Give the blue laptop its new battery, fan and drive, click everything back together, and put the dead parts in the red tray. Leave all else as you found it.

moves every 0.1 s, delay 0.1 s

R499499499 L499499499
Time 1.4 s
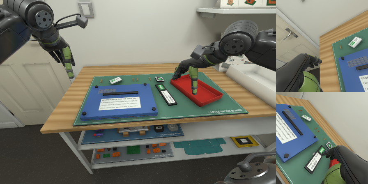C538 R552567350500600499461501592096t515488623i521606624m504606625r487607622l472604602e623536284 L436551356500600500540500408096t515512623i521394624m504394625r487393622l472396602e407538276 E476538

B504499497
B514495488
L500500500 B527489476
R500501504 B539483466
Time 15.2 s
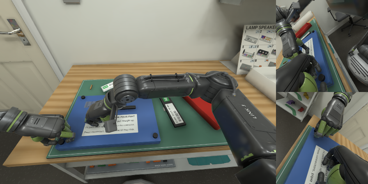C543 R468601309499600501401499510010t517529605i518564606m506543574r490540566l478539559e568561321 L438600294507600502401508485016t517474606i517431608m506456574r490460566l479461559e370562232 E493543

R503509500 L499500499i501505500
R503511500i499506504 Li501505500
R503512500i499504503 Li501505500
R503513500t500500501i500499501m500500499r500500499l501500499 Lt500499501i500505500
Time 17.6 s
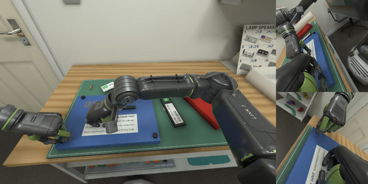C543 R468602309499600501401499510003t517534602i519560603m506544571r490541563l479539557e568561321 L437597294508600502401508485004t518466607i518438609m506455563r490459557l478459551e369561232 E493543

Rl500500501 Lt502482488i505522487r500499498
Rm500500501 Lt501485490i504519489m500500499r500498499
L501501501t501483489m500501501
hold
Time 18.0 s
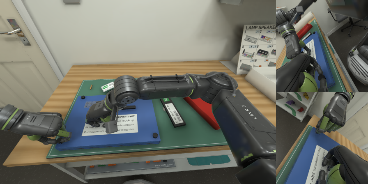C543 R468602309499600501401499510003t517534602i519560603m506543572r490541564l479539558e568561321 L437597294508600502401508485005t518467607i518440609m506454560r490457554l478458550e369561232 E493543

hold
Lm500500502r500500501l500500501
hold
Lt501486492i503514492m500500501
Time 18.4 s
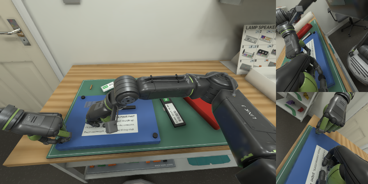C543 R468602309499600501401499510003t517534602i519560603m506543572r490541564l479539558e568561321 L438597294508600502401508485005t518467607i518440609m506455562r490456555l478458550e369561232 E493543

Lt500489494i502512494
L501500500t500491495i502510495
L501502500t500492495i501509495
L501504500t500493496i501508496
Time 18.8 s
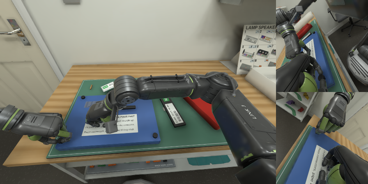C543 R468602309499600501401499510003t517534602i519560603m506543572r490541564l479539558e568561321 L438598294508600502401508485005t517468607i518440609m506455563r490456555l477458550e369561232 E493543

L501504501i501507496
L501503501t501494497
Li501506497l501501501
Lm500500501r500501501
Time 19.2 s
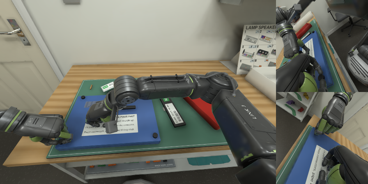C543 R468602309499600501401499510003t517534602i519560603m506543572r490541564l479539558e568561321 L438599294508600502401508485005t517468607i518440609m506455563r490456555l477458550e369561231 E493543

hold
hold
R503503500i498506504 Lt500497499i500503499
R505495500499500499500t500493504i498507504m500500501r500500501 Lt499500500i500501500m500500499
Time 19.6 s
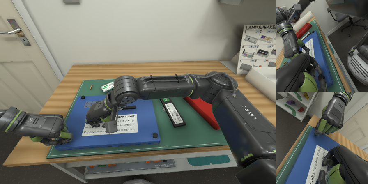C543 R468602309499600501401499510003t517534602i519560603m506543572r490541564l479539558e568561321 L438599294508600502401508485006t517468607i518440609m506455563r490457556l478459551e369561231 E493543

R512486499499498500500t500493503i499507504m500500502r500500502l500500501 Lt500502500i500498500r500499499
R522479496500496501500 L501498501t500505500i500495500
R536484493501493502500 L502493501t500509501i499490499m500501503r500501502l500501501
R547494491500491502500 L506488501500499500500t500505500i499492499m500501506r500500504l500501504
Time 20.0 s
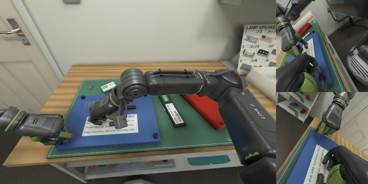C543 R476596307499600501400499506015t517526606i517568608m506543574r490541566l478539559e573559320 L438599294508600502401508485011t517471607i518436609m506455563r490457556l478459551e370561231 E493543

R552499489499490502500 L517488505500498500500i499496499r500501504l500501503
R552499489500490502500e553503476 L527491510499498501500t500499499i500500499m500500506r500503504l501501505
R551500490500489502500 L536495513499497502500m500500506r500502504l501501504
R550500491499489502500 L542498515500495503500i500501500r500501505l501501504
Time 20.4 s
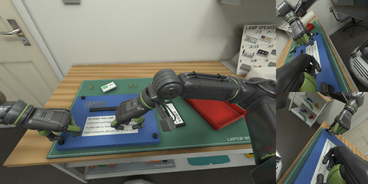C543 R497596303495600501401495491015t517526606i517568608m506543574r490541566l478539559e595562312 L446595297507600501402507482017t517475607i517431608m506456570r490460561l478460556e371568239 E493543

R545501491499491501500 L545500516500495503500
R538499492499492501500 L546499517500495502500m500500501
R528499494499494501500 L545499516499495502500r500500501
R518500496500496500500 L543499516499495502500
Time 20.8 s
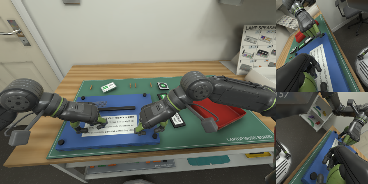C543 R515596299492600499403492478015t517526606i517568608m506543574r490541566l478539559e613563297 L465595304503600501403503475016t517475606i517431608m506456574r490460565l479461559e380579263 E493543

R509500498 L537499514500496501500
L530499511501497501500
L522499507500497501500
L514499504
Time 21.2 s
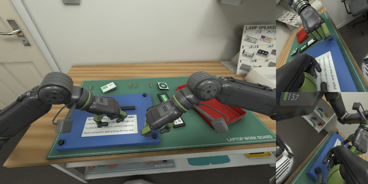C543 R519596299492600499403492476015t517526606i517568608m506543574r490541566l478539559e617563293 L480595310500600500405500469016t517475606i517431608m506456574r490460566l479461559e393581280 E493543

L507499502
hold
hold
hold
hold
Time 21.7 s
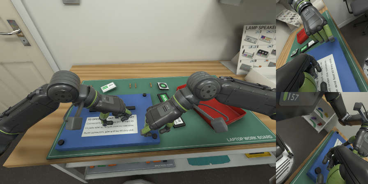C543 R519596299493600499403493476015t517526606i517568608m506543574r490541566l478539559e617563293 L483595311500600500405500468016t517475606i517431608m506456574r490460566l479461559e397581284 E493543

hold
L498499498
hold
hold
hold
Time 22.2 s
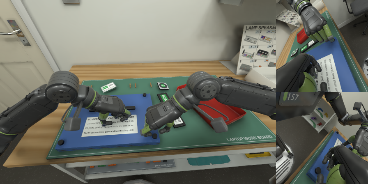C543 R518596299493600499403492476015t517526606i517568608m506543574r490541566l478539559e617563293 L483595311500600500405500468016t517475606i517431608m506456574r490460566l479461559e396581283 E493543

Le495490501
Le489478500
Le487472498
Le488470497
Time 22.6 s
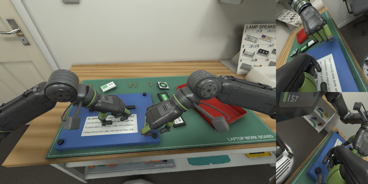C543 R519595299493600499403493476015t517526606i517568608m506543574r490541566l478539559e617563293 L483594311500600500405500469016t517475606i517431608m506456574r490460566l479461559e394576284 E493543

Le490470497
Le492471497
Le494471497
Le495472497
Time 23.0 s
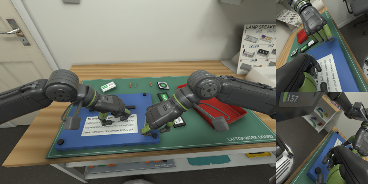C543 R518596299493600499403493476015t517526606i517568608m506543574r490541566l478539559e617563293 L483594311500600500405500469016t517475606i517431608m506456574r490460566l479461559e390562283 E493543

Le497479497
hold
hold
hold
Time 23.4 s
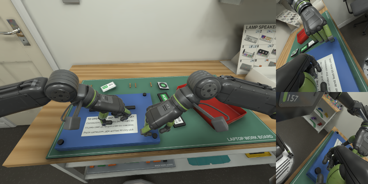C543 R518596299493600499403492476015t517526606i517568608m506543574r490541566l478539559e617563293 L483594311500600500405500469016t517475606i517431608m506456574r490460566l479461559e388554282 E493543

hold
R499505499 L500507499501499500500i500501500
R499511498 L500515500t500497499i500503499m500500499r500500499
R499513498499500500500 L500518500t500499500i500501500m500500501r500500501
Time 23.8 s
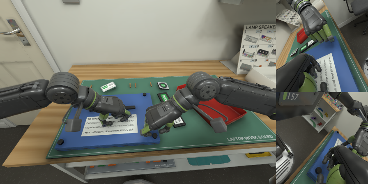C543 R518597299493600499403492476015t517526606i517568608m506543574r490541566l478539559e617563293 L483597311500600501405501468015t517474606i517432608m506456574r490460566l479461559e388555282 E493543

R499511499 L500515500t500498499i500502499m500501500r500500499
R499506499 L500508499t500501500i500500501m500500501r500500501
Lt500499501i500502501m500500499r500500499
Rt500499501 Lt501496500i501504500m500500497r500500497l500499498
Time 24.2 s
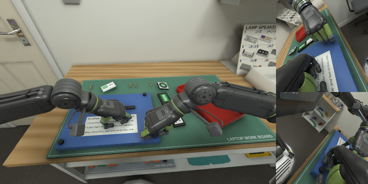C543 R518601299493600498403492476015t517526606i517568608m506543574r490541566l478539559e617565293 L483600311501600502405501468013t517473605i518434606m506457574r490460566l479461559e388558282 E493543

Ll501500497
Rt501504501i500495500 L499507499t501495499i501505499m500500497r500500497l501500497
R501501500 L499508499t501497500i500502500m500500497r500500497l501499498
Ri501495500 L498510498t500499501i499500501m500500497r500500497l500500498
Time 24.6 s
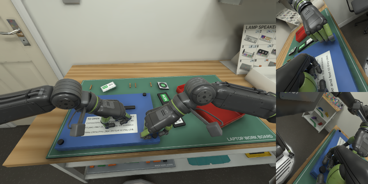C543 R518601298493600498403492476014t517526606i517567608m506543574r490541566l478539559e617565293 L483601311501600501405502468008t517469604i518437605m506457571r490460563l479461556e388558282 E493543

Rt501503501i501495500 Lt500501502i499498502m500500497r500500497l500500498
Ri501495500 Lt500502503i499498503m500500497r500499498l500499498
R500501500t501502501i500500499 Lt500503503i499498503m500499499r499498500l500499500
R500501500t500503500 Li499497503m500500501r499499501
Rt500504500 Lt500504503m500500503r500500502l500501502
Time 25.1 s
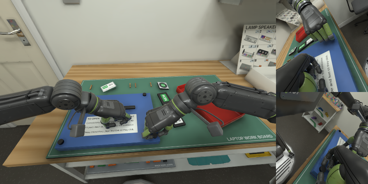C543 R519601299493600498403492476007t517531606i518563608m506543574r490541566l478539559e617565293 L483601311502600502405502468005t517467603i518437604m506456567r490459559l479459554e388558282 E493543

Lm500500503r500500502
Rt500503501 Lr500500502l500501502
Rt501504499i501495498 Lm500500502r500500502
Rt502516492i503483491m500500497r500500498l501500498
Rt504526483i505475482r500500497 Lt500504503m500500502r500500501l501500501
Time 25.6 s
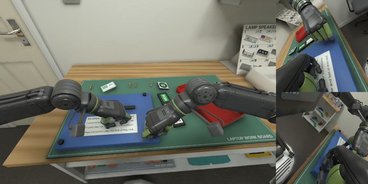C543 R519601299493600498403492476004t517534606i518563607m506543574r490541566l478539559e617565293 L483601311501600502405502468005t517467603i518437604m506456570r490459563l478461557e388558281 E493543

Rt505529479i506472478m500500497l501500497 Lr500500501
Rt505530478m500500497r500500497
R499498499i506471478m500500497r500500497l501500498
R499495499m500500497r500500497l500500498
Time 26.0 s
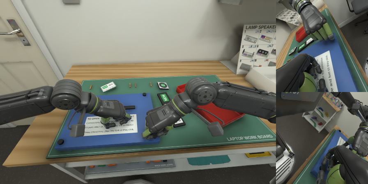C543 R519601299493600498403492476004t517534606i518563608m506544570r490541563l479539556e617565293 L483601311501600502405502468006t517468603i518437604m506456572r490459563l479461557e388558281 E493543

R498494499t505529477i507471477m500500497r500500497l500500498 Ll500500501
R498493499e501493501
R498492500t505530475i507470475m500500497r500501497l500501498e501493501
R499494499
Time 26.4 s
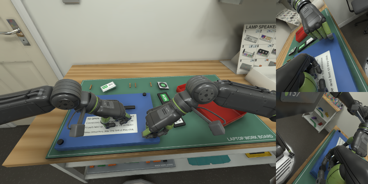C543 R519599298493600498403492476003t518535607i518563608m506544566r490541559l479539554e617563293 L483600311501600502405502468006t517468603i518438604m506456572r490459564l479461558e388558281 E493543

R499497500t504528477i508470477m500500497l500501498
Rt503525481i506473481m500501497r499501498l500501498
Rt502521484i505476484r499501497l500501498
Rt501517488i504480488m500501498l500501498
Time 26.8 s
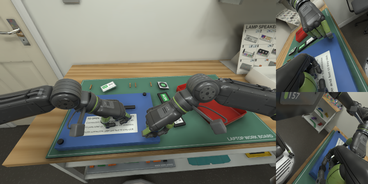C543 R519598298493600498403492476003t518535607i518563608m506544563r490542556l478541551e617563293 L483600311501600502405502468006t517467603i518437604m506456572r490459564l479461558e388558281 E493543

Rt501515490i503483490m500501499r500501499l500501499
Rr500502500
R499499501
hold
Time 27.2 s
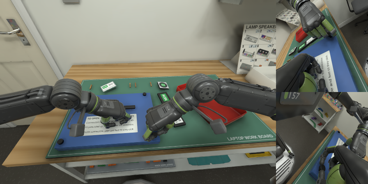C543 R519598298492600498403492476003t516536606i526561608m506545561r490543555l478542550e617563293 L483600311501600502405502468006t517467603i518437604m506456572r490459564l479461558e388558281 E493543

R499500501
hold
hold
Rt505514492i495484490m500500501r500499501l500500501
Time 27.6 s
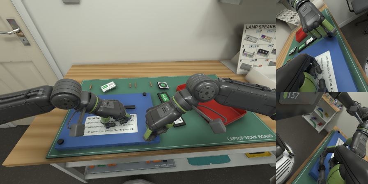C543 R518598299493600498403492476002t515536606i526561608m506545561r490544555l478542550e617563293 L483600311501600502405502468006t517467603i518437604m506456572r490459564l479461558e388558281 E493543

R499500501t505511494i494487492
R499500502t505508496i495489494
R500501502t504507496i500491495
R500503501t501507496i501494497
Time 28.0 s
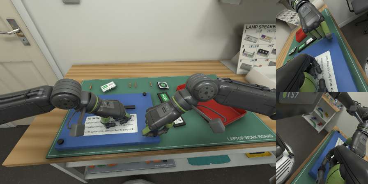C543 R518598299493600498403492476005t519534607i518561609m506545562r490543556l478542551e617563294 L483600311501600502405502468006t517467603i518437604m506456572r490459564l479461558e388558281 E493543

R499505500t501506497
R499505500t500505498i501496498l501500500
Rm500500501
R500502501t499505498l501500501
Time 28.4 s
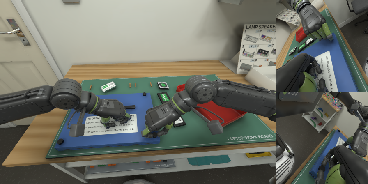C543 R518600299492600498403492476005t520533606i518561608m506545562r490543556l478542551e617564293 L483600311501600502405502468006t517467603i518437604m506456572r490459564l479461558e388558282 E493543

hold
Rt499506498
Ri500495498
R499500501
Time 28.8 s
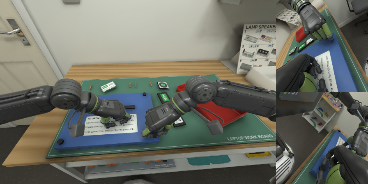C543 R518600299492600498403492476005t519534606i518561608m506545563r490543556l478542551e617564293 L483600311501600502405502468006t517467603i518437604m506456572r490459564l479461558e388558282 E493543

hold
R500500501t500506497
hold
Rt500504499i500497499 L498507498t500505503m500500501r500500501
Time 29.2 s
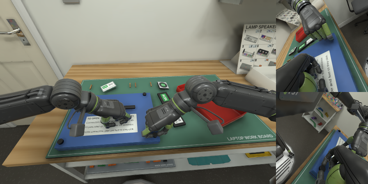C543 R518600299492600498403492476005t519534606i518562608m506545563r490543556l478542551e617564293 L483600311501600502405502468006t517467603i518437604m506456572r490459564l479461558e388558282 E493543

R499500501t500501500i500499500 L498501498i499496504
Rt500498500i500502500 L498493501t500507503i499495503m500500502r500500502l500500501
Rt500495501i500504500 L498484507500498501500t500505502i499495502
R500497501t499493502i499507500m500499502r500499501l500499501 L497479518500496501500r500501501
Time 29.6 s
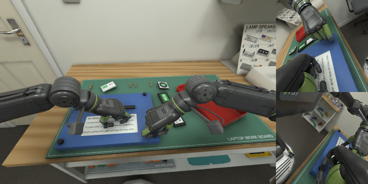C543 R518600299493600498403492476007t519532606i518563608m506545563r490543556l478542551e617564293 L483598311500600501405501467013t517473606i517433607m506457573r490459565l479461559e388557281 E493543

R500491501500501500500t499493501m500499505r500498504 L495486531500494500500
R499487507500503500500t499496499m500500506r500499503l501498504 L493495540500492500500
R496488520500506500500m500500506r500499506l501498506 L492499543500491500500
R495491533500509500500t499500499m500500505r500499505 L492499542501491500500e508499509
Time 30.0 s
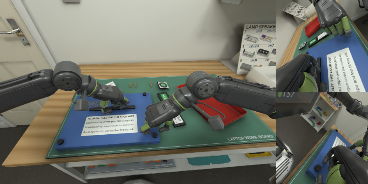C543 R518596302493600498402492479017t518525607i517569608m506545568r490541560l479540554e617562294 L480594326500600500409500458015t517474606i517431607m506456574r490460566l478461559e390555284 E493543

R494496543500513500500i500499500m500499504r500499505l500500504 L493499536501493500500e508498509
R493499547501514501500m500499503r500500502l500500502 L495499528501494500500e507499507
R493499548501514501500r500500502 L496500519500496500500e505500506
R493498549500515500500 L498499511500497500500e503498502
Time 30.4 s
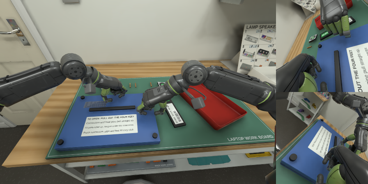C543 R515596321492600500400492498016t517525606i517568608m506543574r490540565l479539559e613562297 L478594341500600500414500448015t517474606i517431607m506456574r490460566l478461559e394555287 E493543

R493498549501515500500
R493498546501514500500 L499499500501500500500
R494498541501512500500
R496499533501510500500
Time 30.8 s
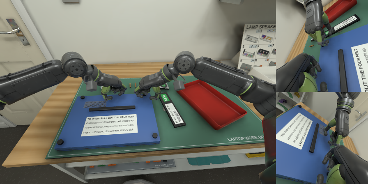C543 R513595342492600501402492519015t517525606i517568608m506543574r490540566l479539559e607562303 L477594343500600501415500447015t517474606i517431607m506456574r490460566l478461559e395554288 E493543

R497499523501507500500
R498499513501504500500
R499499505
Re499497501
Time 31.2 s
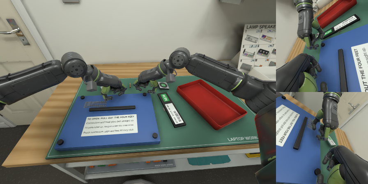C543 R512596351493600502404492528015t517525606i517568608m506543574r490540566l479539559e602562307 L477594343500600501415501447015t517474606i517431607m506456574r490460566l478461559e395554288 E493543

hold
hold
R501505498 L500506499t500498500i500502500
R502511498 L500514498t501492498i501507498m500500498r500499498l501500499
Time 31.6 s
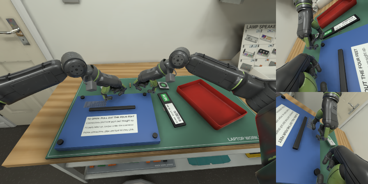C543 R512595352493600503404492528015t517525606i517568608m506543574r490540566l479539559e602561307 L477594343500600501415501447015t517474606i517431607m506456574r490460566l478461559e395554288 E493543

R501513499 L500516498t501496499i501504499m499500500r500499500l501500500
R500511499 L500514499t501491497i501509497m500500498r500499498l500500498
R500507499 L500508500t500504501i500497501m500500502r500500501l500500501
L499504499i499496502
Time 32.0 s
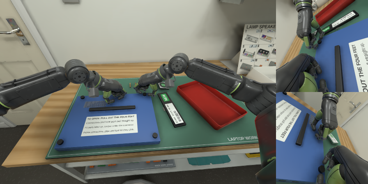C543 R512601351493600502404492528015t517526606i517568608m506543574r490540566l479539559e603564306 L478600342501600501415501447004t518467604i518439605m506457572r490459564l479461558e395557288 E493543

Lt499508503i498493503
Lt500507503i499494503
Rt501504501i501495500 Lt500506503i499494503
R500501499 L499507499t500506503i499495503
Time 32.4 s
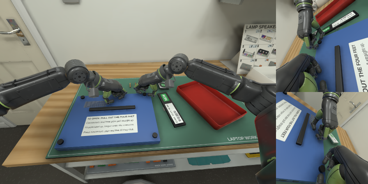C543 R512601352493600503404492528015t517526606i517568608m506543574r490540566l479539559e603564306 L478600343501600501415501447011t517471605i518435606m506457575r490459566l479461560e395558288 E493543

R499502499i501495500 L498509498t500501501i500501501m500500499
Rt500502501i500495500 L498512498t501495499i501506499m500500497r500500498l500500498
R499502499499500500500t500502501i500495500 L498514498t501489497i502511496r500500497
Rt501502500i500500499 Lt501488497i502511496m500500497l501500497
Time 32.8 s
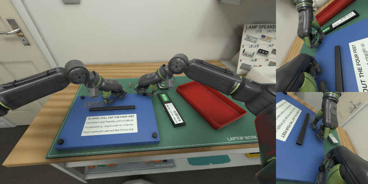C543 R512601352493600503404492528008t517530606i518562609m506543574r490540566l479539559e603564307 L478600343501600502415502447008t517470604i518437605m506457573r490459565l479461558e394558288 E493543

Rt501503500 Lt501494500i500505500m500500497r500500497
Rt501503500 Lt501500502i499498503m500500497r500500497l501499498
R500501500t501504499i501494498 Lt501504503i499495504m500500497l500500498
Rt502515492i503483490m500500498r500500498l500500498 Lt500505504i498493505m500500497r500500497l500500498
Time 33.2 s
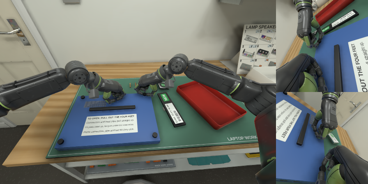C543 R512601352493600502404492528005t517533606i518563608m506543574r490540566l479539559e603564307 L477601343501600502415502447000t517463601i519444602m506456569r490459561l479460556e394558288 E493543

Rt504526484i506474482m500500497r500500497l501500497 Lt500506504i498492505m500500497l500500498
Rt504529480i505472478m500500497r500500497 Lt500507504m500499498r499499498l500499498
Rt504530479i503471477m500500497r500500497l501501497 Li498492505m500499500l500499499
Rt506530478i506471476m500500497r500500497 Lt500507504m500500502r500499501l500500501
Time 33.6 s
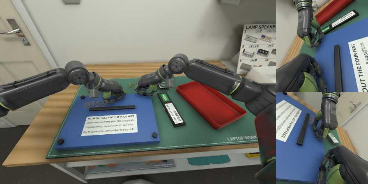C543 R512601351493600502404492528004t516534606i519562608m506543571r490540563l479539556e603564307 L478601343501600502415502447000t517464602i519442602m506456566r490459559l479460553e394558288 E493543

R499501501m500500497r500500497l500500498 L498511498i498493505m500500503r500500502l500500502
R499498501m500500497r500500497l500500498 Lm500501503r500500503l501501503
R499496501 Lt500506504m500500503
R499494501m500500497r500501497l500501498 Li498493504r500500502
